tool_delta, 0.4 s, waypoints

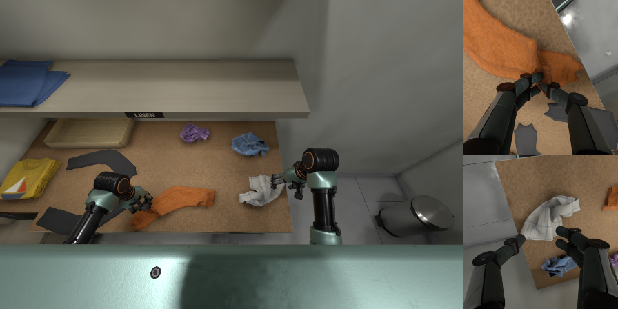R 202 646 260, -17 98 8, -98 -18 9, 49, tips 0 -34 146, 12 32 146, -12 32 146. L -364 736 208, 0 100 0, -62 0 -78, 0, tips 0 7 146, 12 -4 147, -12 -6 147. Base. Head 0 58. Camera 1618, 0 85 53, 100 0 0

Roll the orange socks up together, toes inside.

R500500500t500500500i500500500m500501500 L493517510500500507500t500473484i500522488m500520489 B500500500 E500500
